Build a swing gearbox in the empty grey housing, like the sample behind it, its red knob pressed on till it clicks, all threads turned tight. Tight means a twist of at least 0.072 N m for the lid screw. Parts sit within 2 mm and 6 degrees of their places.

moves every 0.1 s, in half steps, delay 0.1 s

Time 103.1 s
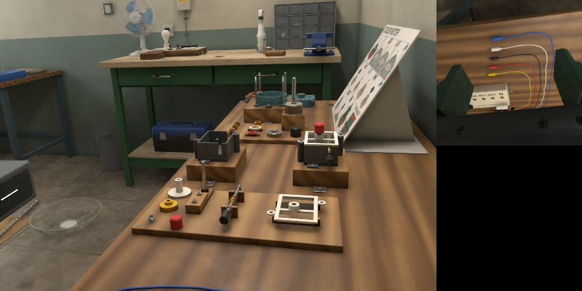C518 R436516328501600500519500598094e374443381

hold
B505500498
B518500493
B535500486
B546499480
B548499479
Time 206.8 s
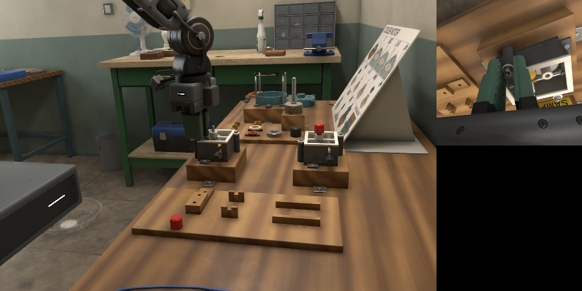C518 R487557442501600501534499594013e429457407

R498500500500376500500
R498500500500376500500
R498500500500376500500
R500500500500376500500
R500500498500376500500
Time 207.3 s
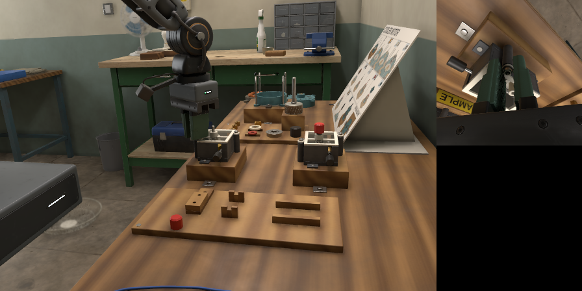C518 R487557442501600501430500571013e429457407

R500498498500376500500
R500498498500376500500
R500500500500376500500
R500500498500376500500
R500500498500376500500
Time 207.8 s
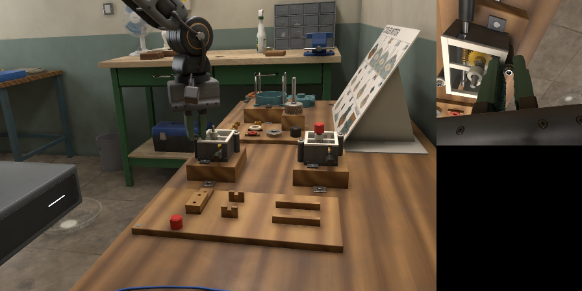C518 R487557442500600501405501467013e429457406

R502500498500376500500
R502500500500376500500
R502500500500376500500
R500500500500376500500
R500500500500384500487
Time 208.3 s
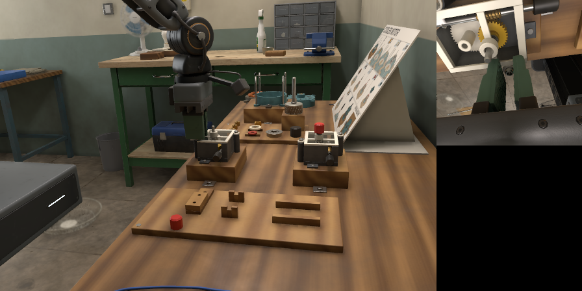C518 R487557442500600500488500401013e429457406

R500500500500426500500
hold
R500500500500496500500
hold
hold
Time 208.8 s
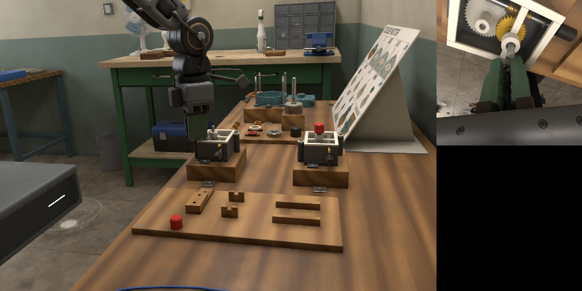C518 R487557442501600500532500405008e429457407

hold
hold
R500500498500550500500
R500500498500600500500
R500500498500622500500
R498500500500624500500
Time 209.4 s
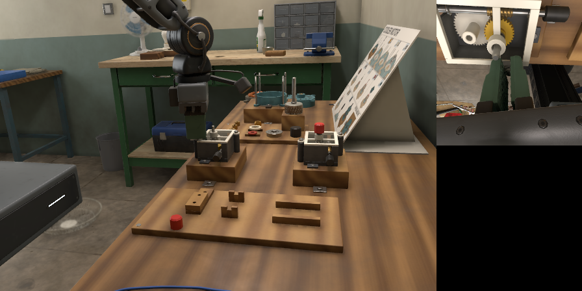C518 R487557442500600500487500401008e429457406

R498500500500624500500
R498500500500624500500
R498500500500624500500
R498500502500624500500
R498500502500624500500
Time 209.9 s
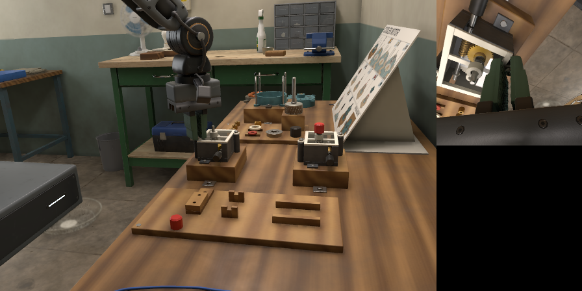C518 R487557442501600501405501469008e429457406

R498500502500624500500
R500500502500624500500
R501500504500624500500
R501500504500624500500
R501500504500624500500
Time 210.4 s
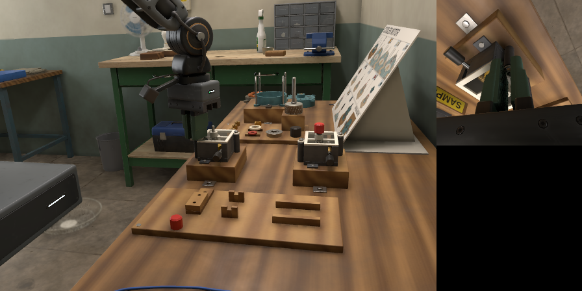C518 R487557442501600500423500564008e429457406

R503500504500624500500
R503500504502624500500
R503500504502624498500
R505500503500622498500
R504500501500622500500
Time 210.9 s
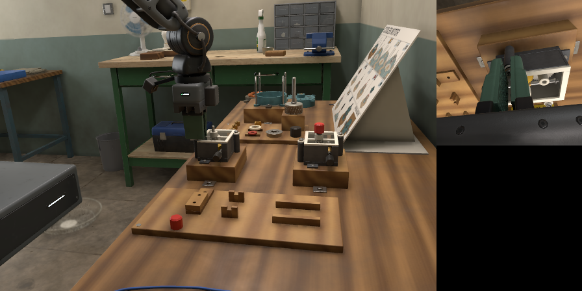C518 R487557442500600500536500593008e429457407

R504500501500624500500
R504500501500624498500
R504500501500624498500
R504500499500624498500
R502500500500624498500
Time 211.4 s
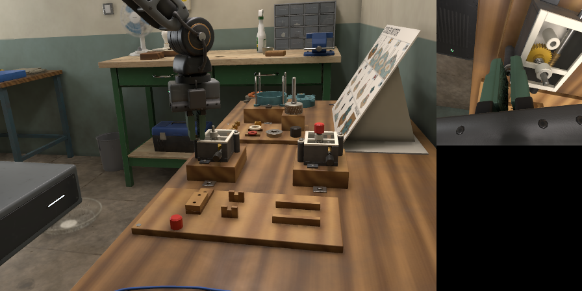C518 R487557442500600500600500509008e429458407

R502500500500624498500
R502498500500616498510
R502498500500574498505
R502498500500528500500
R500500498500504500500
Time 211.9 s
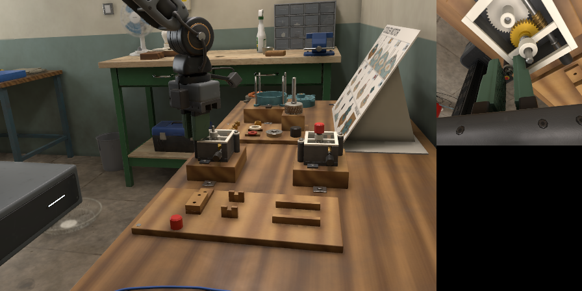C518 R487557442500600501571500429013e429457406

hold
R500500500
R500500500500492500500
R500500500500450500500
R500500500500404500500
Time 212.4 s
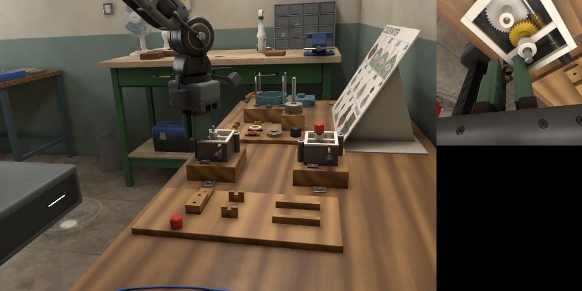C518 R487557442500600501573500432013e429457406

R500500502500382500500
R500500502500376500500
R500500500500376500500
R500500500500376500500
R500500500500376500500
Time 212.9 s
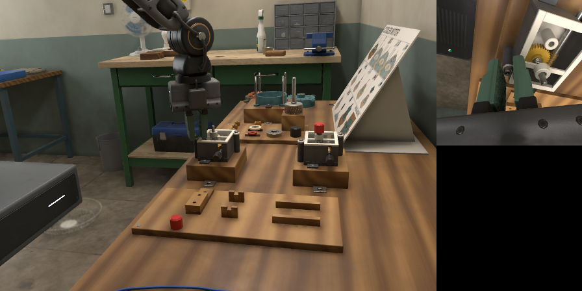C518 R487557442501600500595499532013e429457407

R500500502500376502500
R500500500500376502500
R500500500500376500500
R498500500500376500500
R498500500500376500500
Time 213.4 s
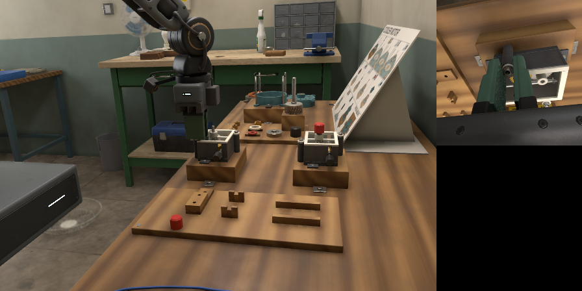C518 R487557442501600500512500599013e429457407

R498500500500376500500
R500500500500376500500
R500498500500376502500
R500498498500376502500
R500500498500376500500
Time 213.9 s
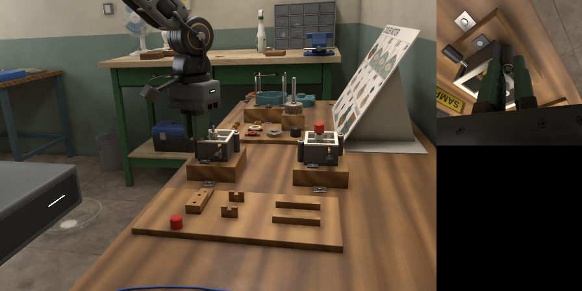C518 R487557442500600500422500563013e429457407

R498500498502376500500
R500500500502376500500
R500500498500376500500
R500500498500376500500
R500500498500376500500
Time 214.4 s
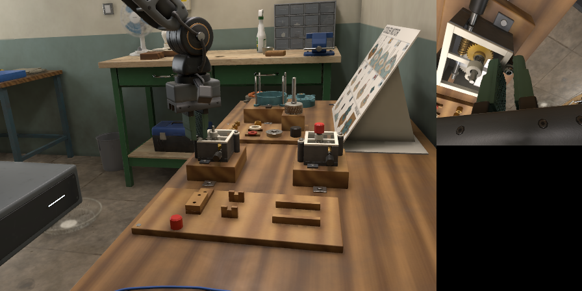C518 R487557442500600500415500447013e429457406

R502500500500376500500
R502500500500376500500
R500500500500376500500
R500500498500384500487
R500500500500426500500
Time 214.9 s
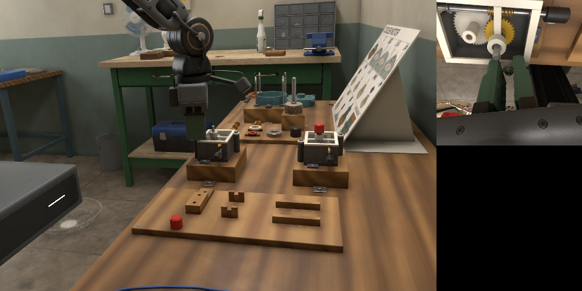C518 R487557442500600500511500401013e429457406

hold
R502500500500496500500
hold
hold
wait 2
R500500500500550500500
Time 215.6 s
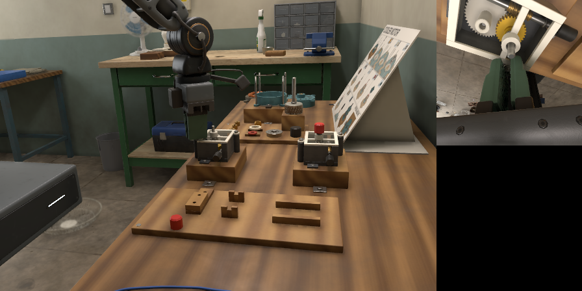C518 R487557442500600500533500405008e429457407

R500500498500600500500
R500500500500622500500
R498500500500624500500
R498500500500624500500
R498498500500624500500
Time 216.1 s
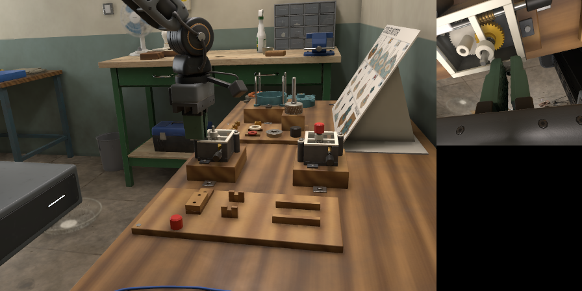C518 R487557442500600501455501411008e429457406

R498498500500624500500
R498498500498624500500
R498498502498624500500
R498498502500624500500
R498498502500624500500
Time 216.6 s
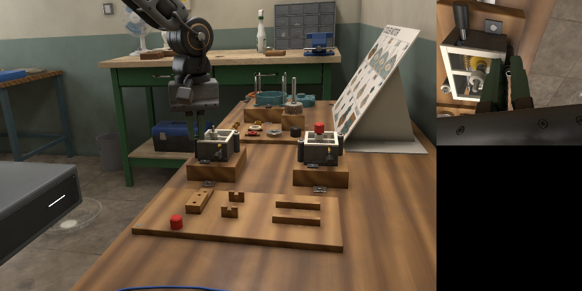C518 R487557442500600500400500502008e429457407

R499498504500624500500
R501498504500624500500
R501498504500624500500
R501498504500624500500
R501498504502624498500
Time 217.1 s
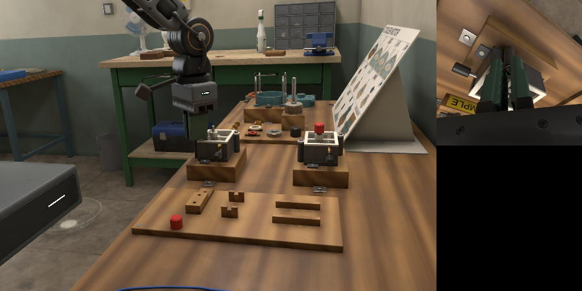C518 R487558442500600500459500591008e429457407

R503498504502624498500
R503498504500624500500
R503498504500624500500
R503498504500624498500
R502498502502624498500
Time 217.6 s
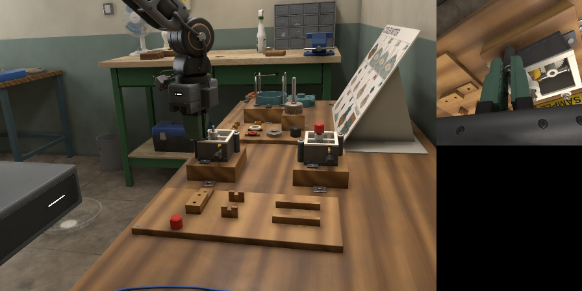C518 R487558442500600500564500577008e429458407

R502498502502624498500
R502498502500624498500
R502498500500624498500
R502498500500624498500
R502498500500616500510
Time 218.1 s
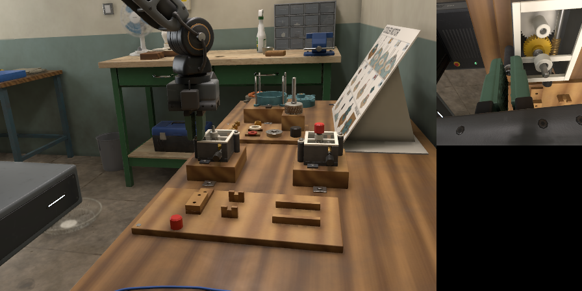C518 R487558442500600500597500475008e429457407

R502498500500574500505
hold
hold
R500500500500500500500
hold
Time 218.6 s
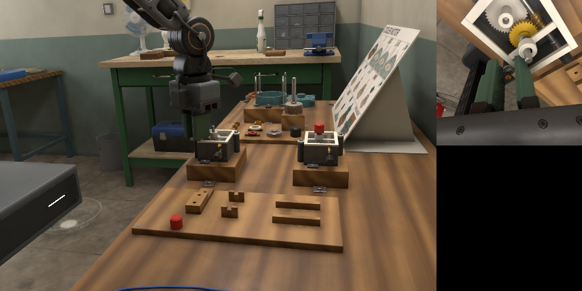C518 R487557442500600500569500428013e429457406

R500500500500492500500
R500500500500450500500
R500500500500404500500
R500500500500380500500
R500500500500376500500
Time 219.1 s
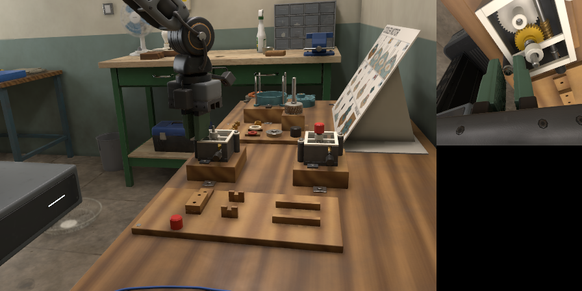C518 R487557442500600500590500455013e429457407

R500500502500376500500
R498500502500376500500
R498500502500376502500
R500500500500376502500
R500500500502376500500
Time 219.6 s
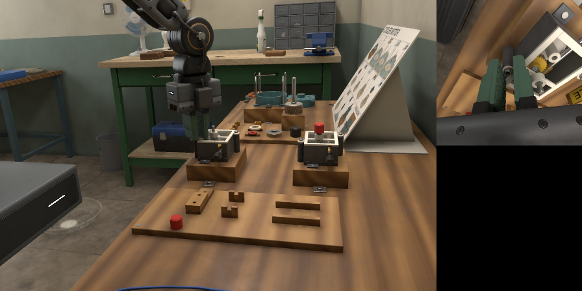C518 R487557442500600500579500562013e429457407

R500500500502376500500
R498500500500376500500
R498500500500376500500
R498500500500376500500
R500500500500378500500
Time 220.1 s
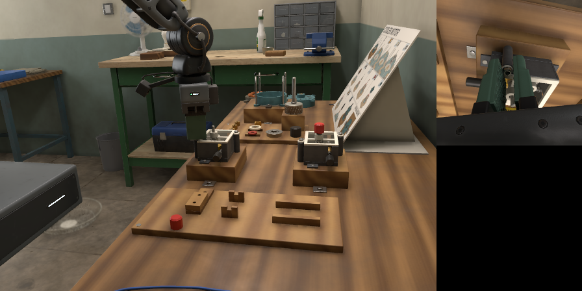C518 R487557442501600501478500598013e429457407

R500500500500376500500
R500500498500376500500
R500500498500376500500
R500500498500376500500
R500500498500376500500
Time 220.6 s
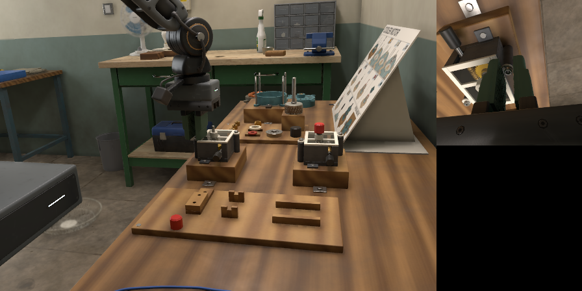C518 R487558442501600501403500522013e429457407

R500500498500376500500
R500498500500376500500
R500498500500376500500
R500500500500376500500
R502500498500376500500
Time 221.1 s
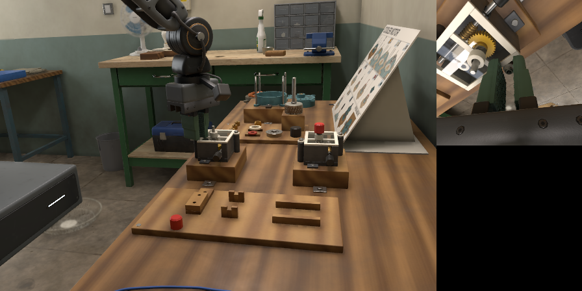C518 R487557442501600500438501422013e429457406

R502500498500376500500
R502500500500384500487
R500500500500426500500
R500500500500472500500
hold
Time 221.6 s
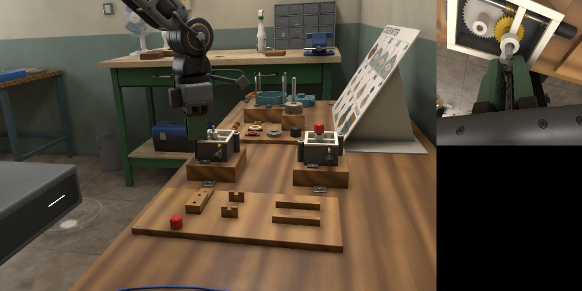C518 R487557442501600500531500405009e429457406

hold
hold
R500500500500550500500
R498500500500600500500
R498500500500622500500
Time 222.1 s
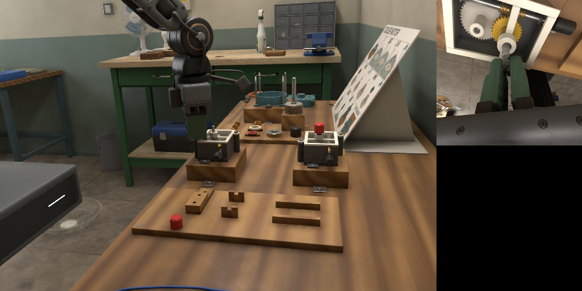C518 R487557442501600500510500400008e429457407

R498500500500624500500
R498500500500624500500
R498500500500624500500
R498500502500624500500
R498500502500624500500
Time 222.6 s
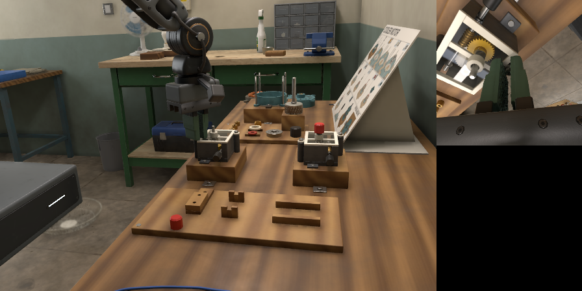C518 R487558442501600500414501448008e429457406

R498500502500624500500
R498500502500624500500
R499500504500624500500
R499500504502624500500
R501500504502624500500
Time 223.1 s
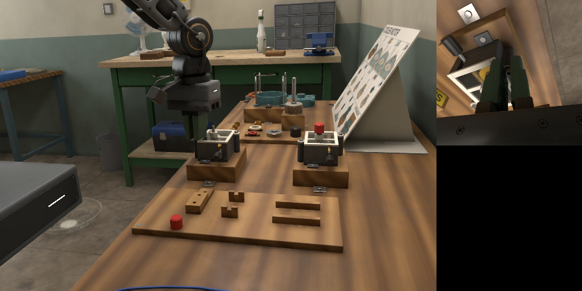C518 R487558442501600500417501555008e429457407

R501500504502624500500
R501500504500624500500
R501500504500624500500
R503500504500624500500
R503500504502624500500
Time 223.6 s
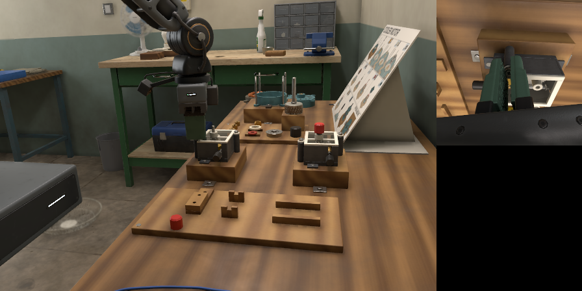C518 R487558442500600500502500600008e429457407

R503500504502624498500
R502500502500624498500
R500500502500624500500
R502500502502626500500
R502500502500626498500
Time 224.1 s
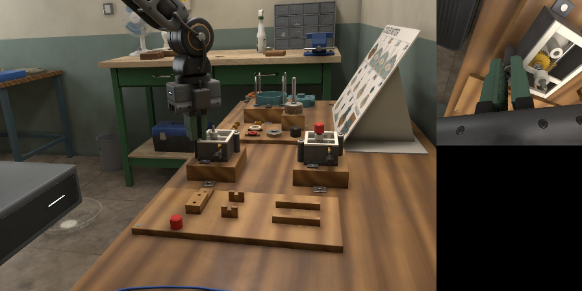C518 R487558442500600500595500531009e429457407

R502500500500624498500
R502500500500624498500
R502500498500616500500
R502500498500574500500
R502500500500530500500
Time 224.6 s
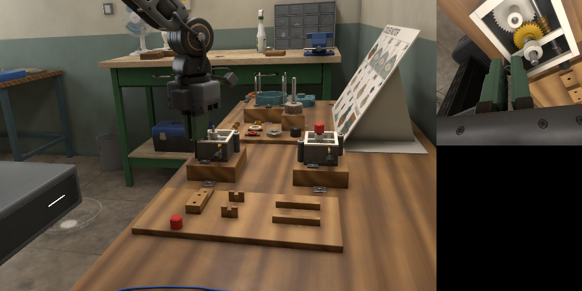C518 R487558442500600501573500432008e429457407

hold
hold
R500500500500500500510
R500500500500500500505
hold
hold
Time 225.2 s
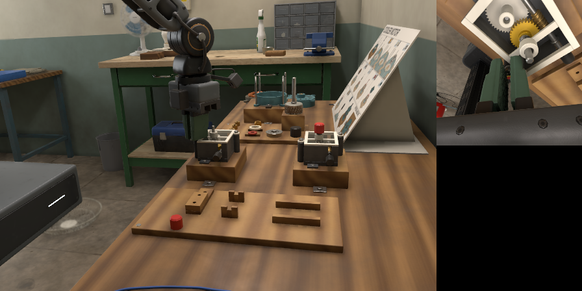C518 R487558442500600501569501427008e429457407

hold
hold
hold
hold
R500480500
R500462500500494500500
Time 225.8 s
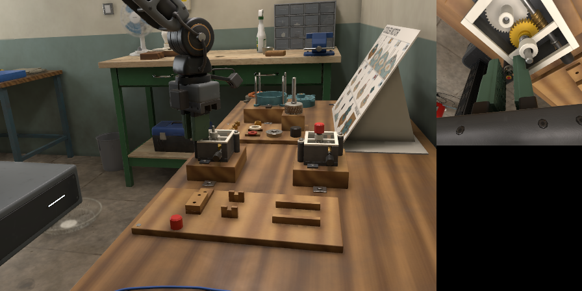C518 R487558442500600501569500428013e429457407

R502458500500472498500
R502466500500446500500
R504472501500420500500
R506478501500402500500
R511484502500394500500
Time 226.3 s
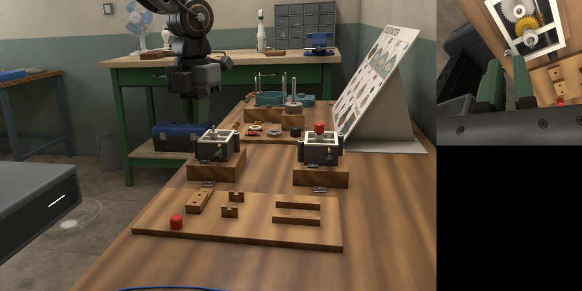C518 R487549442500600500586500449013e426455404

R515486505500392502500
R517490505500390502500
R518494507500390500500
R520496506502392500500
R520498506500392500500
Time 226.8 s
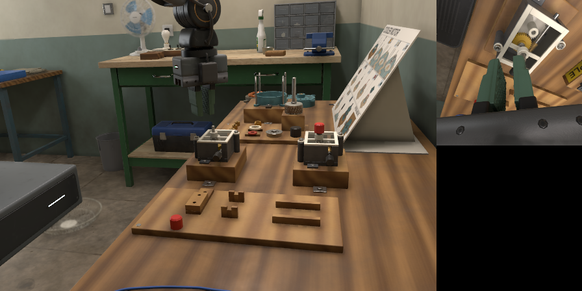C518 R491545443500600500586500551013e427456405

R521502504500390500500
R520504506500390500500
R520504506500392500500
R520504506500392500500
R520506506500392500500
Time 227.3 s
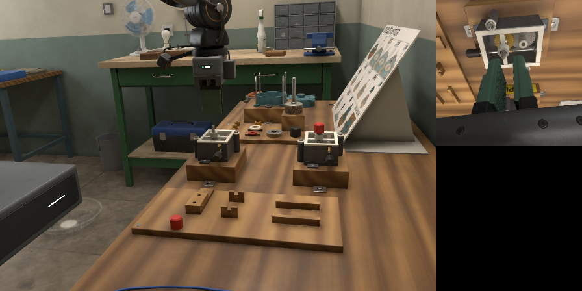C518 R497546445500600500505500600013e431459407

R519508504500392500500
R517508505500390500500
R517508505500390502500
R518510507500392500500
R517512505500392500500
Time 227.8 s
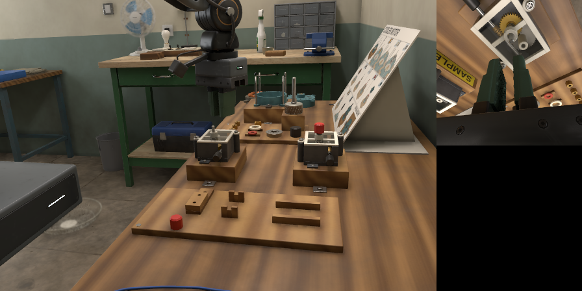C518 R501547446500600500419500559013e435462408

R515512505500390500500
R515512503500392500500
R515514503502392500500
R513516504502392500500
R509518502500398500500
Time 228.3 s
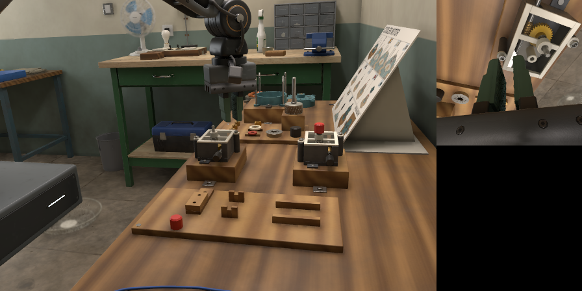C518 R506551447501600500406501466013e438466410

R507516503500410500500
R502510502500444500500
hold
hold
R500498500500500500500
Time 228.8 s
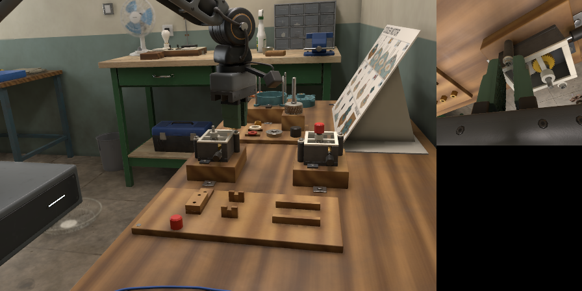C518 R507554448501600500444500417013e440468411

hold
hold
R502508500
R502514500
R502516500
R500514498
